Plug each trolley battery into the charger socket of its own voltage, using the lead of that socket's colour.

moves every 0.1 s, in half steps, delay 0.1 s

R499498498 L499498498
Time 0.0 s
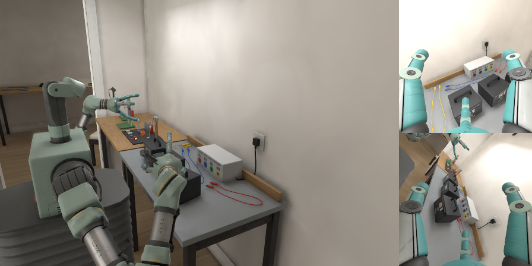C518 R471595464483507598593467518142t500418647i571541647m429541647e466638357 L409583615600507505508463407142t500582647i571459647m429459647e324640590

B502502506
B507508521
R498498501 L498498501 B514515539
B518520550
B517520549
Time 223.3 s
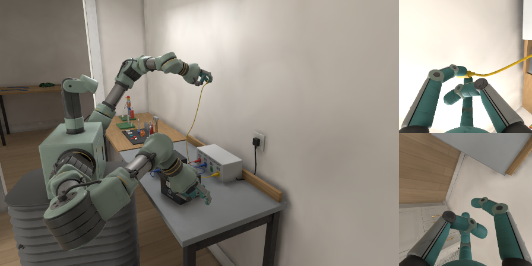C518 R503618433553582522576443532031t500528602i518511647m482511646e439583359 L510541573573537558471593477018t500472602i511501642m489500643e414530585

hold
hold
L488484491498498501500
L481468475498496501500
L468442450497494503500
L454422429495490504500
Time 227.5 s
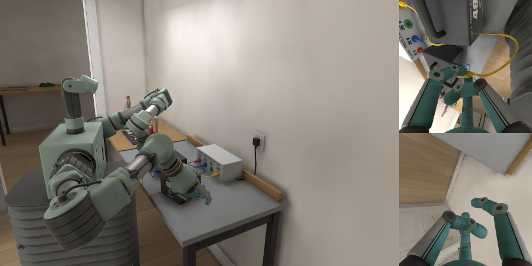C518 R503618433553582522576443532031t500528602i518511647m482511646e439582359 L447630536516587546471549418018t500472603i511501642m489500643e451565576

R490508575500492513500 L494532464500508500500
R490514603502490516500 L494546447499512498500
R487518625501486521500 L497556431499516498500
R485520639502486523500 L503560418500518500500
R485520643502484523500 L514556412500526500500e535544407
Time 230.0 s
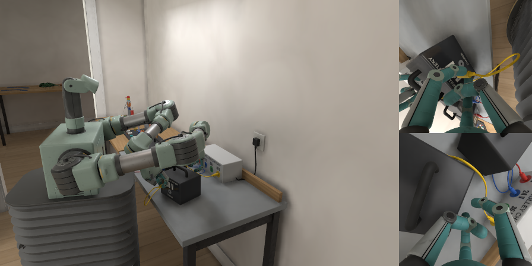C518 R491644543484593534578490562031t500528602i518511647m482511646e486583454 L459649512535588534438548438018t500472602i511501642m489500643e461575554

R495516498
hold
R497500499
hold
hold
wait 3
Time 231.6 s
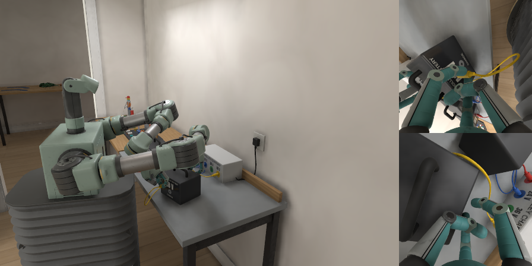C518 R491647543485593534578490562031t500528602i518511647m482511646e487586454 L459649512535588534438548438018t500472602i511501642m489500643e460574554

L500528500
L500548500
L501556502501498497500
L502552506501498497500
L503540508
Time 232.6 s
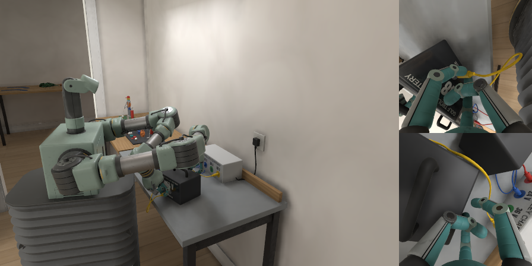C518 R491647543485593534578490562031t500528602i518511647m482511646e487586454 L460661513535586536439550438018t500472602i511501642m489500643e463582551

L499498503
L502498506499500498500
L503498508494500496500
L503498508490500491500
L500496506487500488500
R496498499 L500496506486500486500
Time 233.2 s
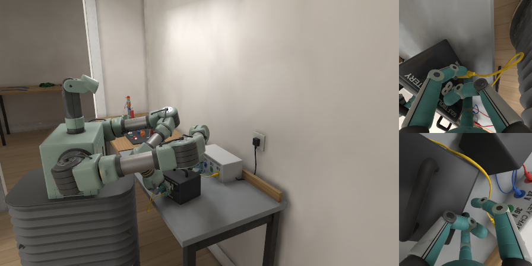C518 R491647543485593534578490562031t500528602i518511647m482511646e487586454 L461661514537586534440550437018t500472602i511501642m489500643e463582553

L499498504494500494500
L501500504504500505500e499510504
R497498499 L503500501516498516500
L506500498523498524500
R497498499 L506498498525500523500
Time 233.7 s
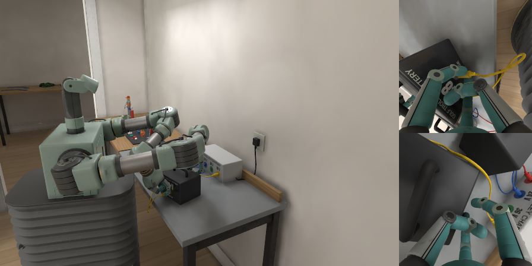C518 R491647543485593534578490562031t500528602i518511647m482511646e487586453 L461661514539586532441550436018t500472602i511501642m489500642e462583555

L506498500519500519500
L505496502510500509500
R497498499 L503496508499500498500
L503498509490500491500
L501498510486500486500
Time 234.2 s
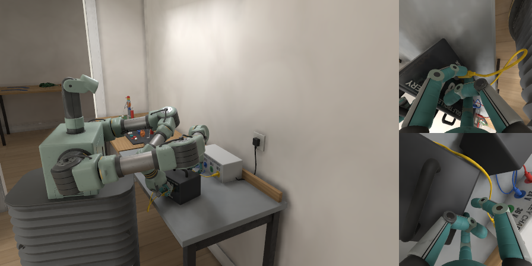C518 R491647543485593534578490562031t500528602i518511647m482511646e487586453 L462661514529586542436550442018t500472602i511501642m489501642e463582551

L503500508487500488500
hold
L502500506
hold
hold
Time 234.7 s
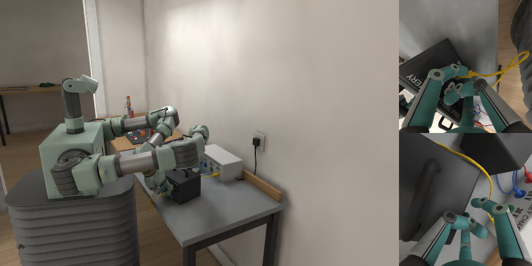C518 R491647542485593534578490562031t500528602i518511647m482511646e487586453 L462661515535587536439550438018t500472602i511503641m489503641e462582554

hold
hold
hold
R497498503
hold
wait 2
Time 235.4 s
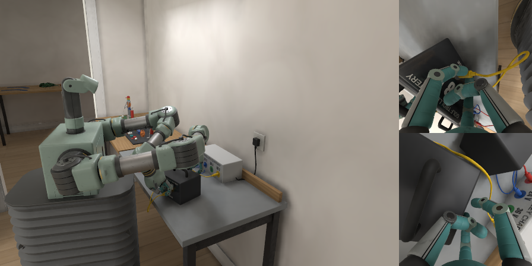C518 R490647543485593534578490562031t500528602i518511647m482511646e487586453 L462661515535587535439550438018t500472602i511503641m489503641e462582554

hold
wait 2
R495498498 L505498507
R494498496 L505500509
R492498494 L506500511
R492498494 L507500513
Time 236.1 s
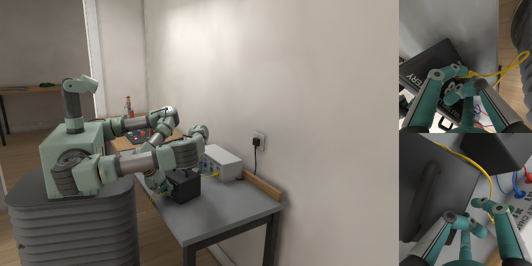C518 R490647542485593534578490562031t500528602i518511647m482511646e487586453 L463660515535587535439550438018t500472602i511503641m489503641e462582555

L506500511
hold
hold
Rm501498500
hold
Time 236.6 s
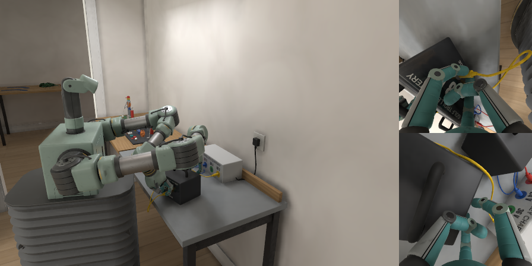C518 R489647542485593534578490562031t500528602i518511647m482511647e487585452 L463661516535587535439550438019t500472602i511505641m489504641e462582556

Rm501497500
hold
R496498499m501497499 L506500511
R492498496m500497499 L509500514
R490498495 L512500517
R489498493m500496498 L514500516
Rm500494498 L512500515502498499500
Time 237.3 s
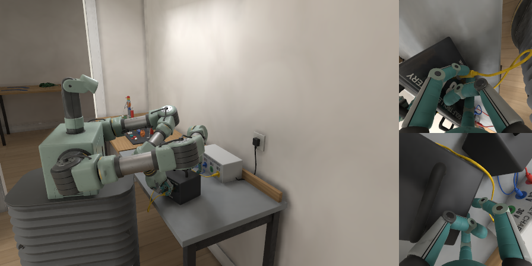C518 R489647541485593535578490562032t500528602i518511647m482512647e487585452 L463661516535587535439550438020t500472602i511506640m489506640e462582556

Ri501497499m501491497 L511500513
Ri501495499m501488497
Ri501493498m502485496 Lt500500497
Ri501492498m502483496 Lt500502494
Ri501491498m502481496 Lt500503495
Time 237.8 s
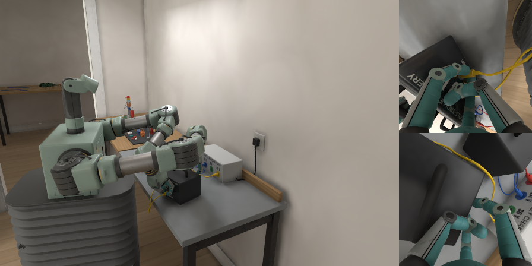C518 R489647541485593535578489562033t500528602i518512647m482513647e487585451 L464661517535586536439550439020t500472602i511507639m489507639e462581557

R492498496 L503498508t500501497
R496498499 L498498501t500499503
R499498504 L492498496t500497505
R503498509 L488498489
R507498513 L485498486
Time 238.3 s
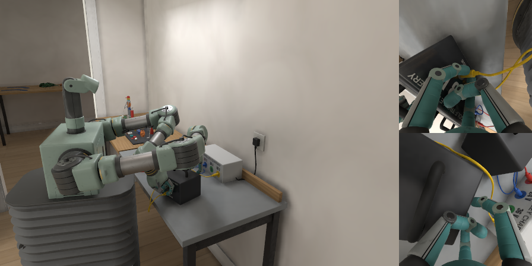C518 R490647542485593535578489562030t500528602i519507646m482508647e487585452 L464661517535586536439550438019t500473600i511507640m489506640e462581557

Ri498509502m500508500 L485498488
Rm500516500
Ri499507502m501524501
Ri501500500m499506501
Rm499495500
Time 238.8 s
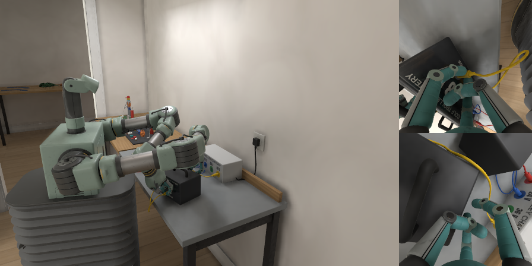C518 R491647543484593534578490562034t500528602i517513647m483518646e487586454 L463661515535586536440551438018t500472602i512500643m489499643e462582554

Rm499489500
Ri500499500 L497498499
hold
hold
hold
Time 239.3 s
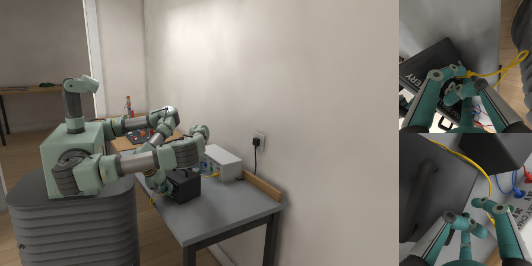C518 R491647543485593534578490562032t500528602i518511647m482511646e487586454 L463661515535586536440550438018t500471602i512500643m489499643e462582554

hold
R499498496 L495496498
L494496496
hold
hold
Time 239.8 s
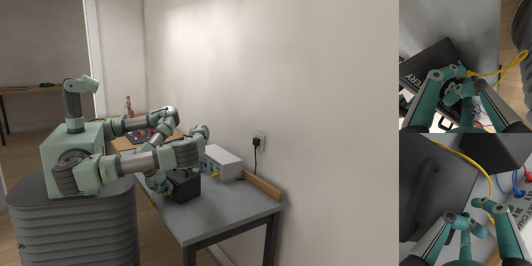C518 R491647543485593534578490562031t500528602i518511647m482511646e487586454 L463661515535586536440550438018t500471602i512500643m489499643e462582554

hold
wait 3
R497496497
hold
hold
R497496497
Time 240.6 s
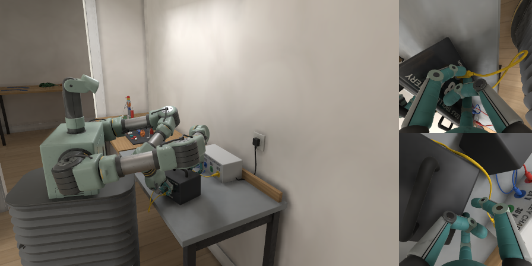C518 R491647543485593534578490562031t500528602i518511647m482511646e487586453 L463661515535586536440550438018t500472602i512499643m489499643e462582554

hold
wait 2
Lt500500501i492499495m507500495
Li511493498m489493498
hold
Li512495497m488495497
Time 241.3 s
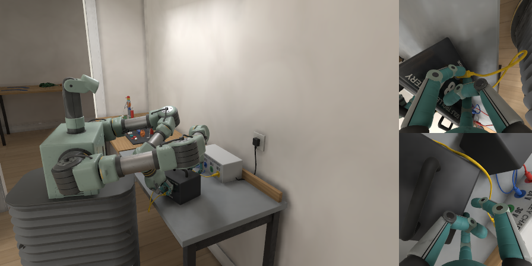C518 R491647542485593534578490562031t500528602i518511647m482511646e487585453 L462661515535586536440550438019t500471602i512497642m488497642e462582554

Li508495502m492495502
Li500497505m499497505
Li496498505m504498505
Li495499504m505499504
Li496500502
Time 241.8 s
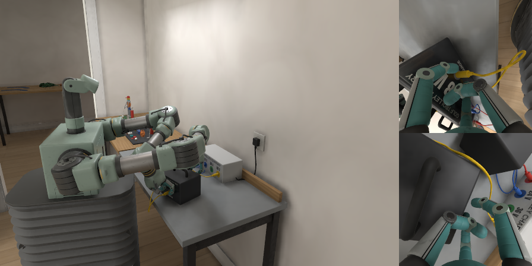C518 R491647542485593534578490562031t500528602i518511647m482511646e487586453 L462661515535586536440550438036t500471603i522490645m478490644e462582554

hold
hold
Li499500500
hold
hold
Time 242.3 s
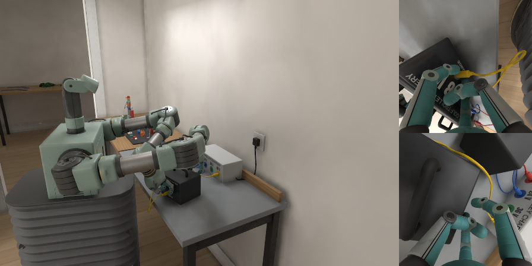C518 R491647542485593534578490562031t500528602i518511647m482511646e487586453 L462661515535586536440550438031t500471603i518490647m482489646e462582554

R500480500 L495488498
R504458499 L494474496
R514428485501504497500 L490454495
R523408464502508495500 L487434494
R539404435506516492500 L483416500500496500500
R547412409506522487500 L483404506500490500500
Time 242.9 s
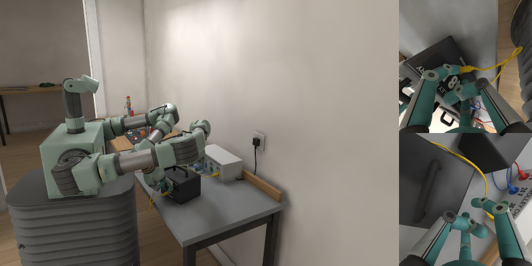C518 R493639541486593535579489561031t500528602i518511647m482511646e486581451 L461655514535586536440550438031t500471603i518490647m482489646e461578554

R553424390505524485500 L484398514500484500500e473434531
R553430380507526485500 L485396524500480500500e469436538
R549438373507526485500 L485396531500480500500
R541444369507528485500 L485396537502484499500
R533450363507528485500 L485396541502488499500
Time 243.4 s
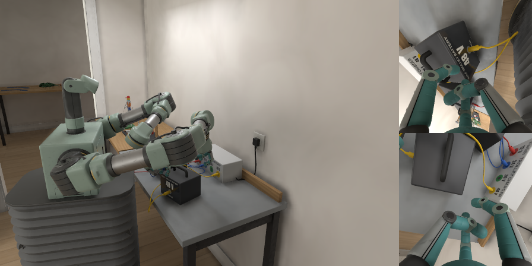C518 R502625524498592540585480549031t500528602i518511647m482511646e484572429 L459639517532586539445550433031t500471603i518490647m482489646e456565559

R528456361507528485500 L486398543504492499500
R521460359507526485500 L486400545506494498500
R518464358507526485500 L486402545505496496500
R514466359507526485500 L488408544505496496500e442440546
R514468366505526485500 L487416541503496497500
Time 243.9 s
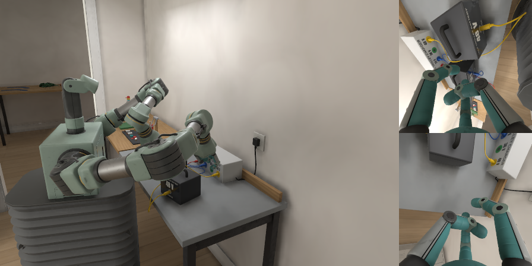C518 R510616494517588544590468530031t500528602i518511647m482511646e476570402 L457618525530585543450552431031t500471603i518490647m482489646e446550567

R510472389504520488500 L490434533
R507478417503516490500 L492450524502498499500
R504486450 L495470515
hold
L496492506
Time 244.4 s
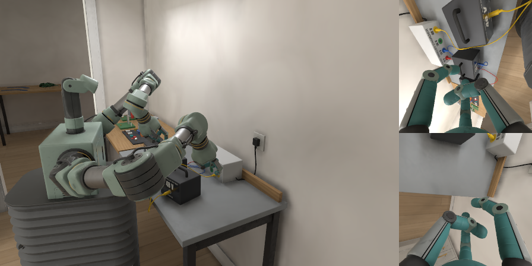C518 R513611474530585544590460517031t500528602i518511647m482511646e466572385 L455605531531584544452554431031t500472603i518490647m482489646e437542574

hold
hold
L496498501
hold
hold
hold
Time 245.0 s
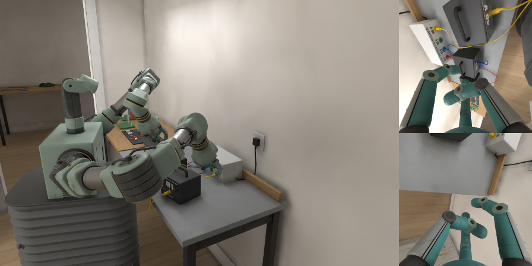C518 R513611472530585543590460516031t500528602i518511647m482511646e465572384 L455604532531584545452554431031t500471603i518490647m482489646e436541574

R498496505
hold
hold
hold
hold
hold
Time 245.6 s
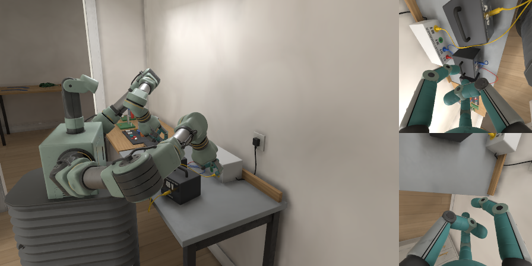C518 R513611473530585543590460516031t500528602i518511647m482511646e465572384 L455605532531584545452554431031t500471603i518490647m482489646e436541574

R498498501t500488520i499499500m501499500 L500494517500502500500t500512520i499500500m501501500
Rt500454542i506503500m494503500 L502488537500504500500t500547541i506496500m494497500
Rt500442540i514508500m487508500 L507480569498508501500t500559539i514492500m486492500
Rt500445524i520512500m480512500 L509474599496512501500t500555523i520488500m480488500
Rt500458507i524514500m476514500 L509472622495516504500t500542507i524486500m476486500
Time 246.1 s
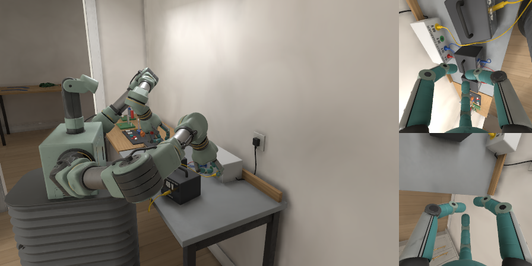C518 R513611472530585543590460516036t500482644i526515647m475515647e465572384 L456603537531584544450554432036t500518643i526485647m474485646e434541579

Rt500464501i524514499m475514500 L507470633495518504500t500535502i525486500m476486500
Rt500467500i525514500m475514500 L500474640497522503500t500533500i525486499m475486500
Rt500470499i525514499m475514499 L492478641498526501500t500528500i525486499m475486500
Rt500477499i520512499m480511499 L484482641499532498500t500523499i520489499m480488499
L475486640501536497500m488493499
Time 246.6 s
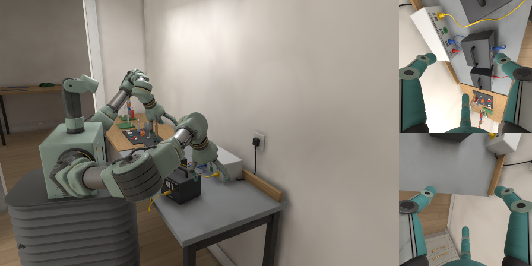C518 R513611473530585543590460516129t500427647i562536647m438536647e465572384 L457598563535586537440551438129t500572647i563464647m437464647e414544604

L470492638503538497500i505497500
Rm499501500 L467496628503538497500
L469498606503532497500
L475498579504524499500
L483498548504516499500
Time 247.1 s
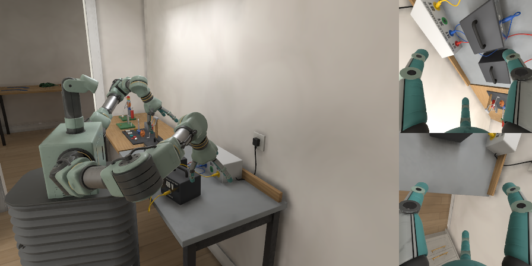C518 R513611473530585543590460516142t500418646i571541646m429541646e465572384 L452597587545585528428552454142t500582646i571459647m429459646e387559625

L491498522502508499500
hold
hold
hold
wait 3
R497498497
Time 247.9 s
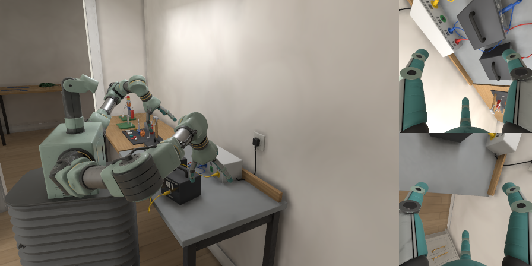C518 R513611473530585543590460516142t500418646i571541646m429541646e465572384 L451597592546585526426553458142t500582646i571459647m429459646e380565628

hold
hold
hold
hold
hold
hold
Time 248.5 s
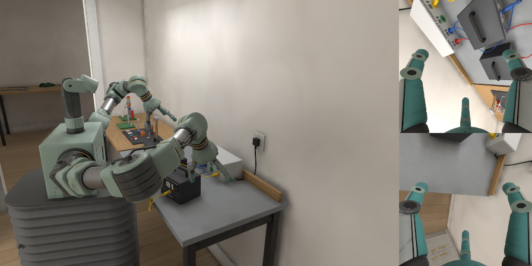C518 R513611473530585543590460516142t500418646i571541646m429541646e465572384 L451597592546585526426553458142t500582646i571459647m429459646e380565628

hold
hold
hold
hold
hold
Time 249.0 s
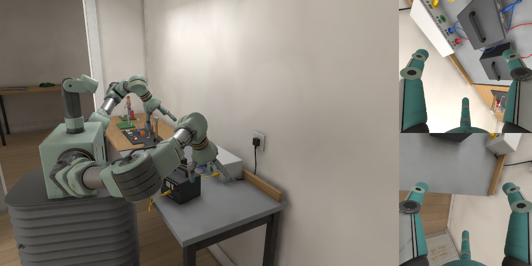C518 R513611473530585543590460516142t500418646i571541646m429541646e465572384 L451597592546585526426553458142t500582646i571459647m429459646e380565628

done
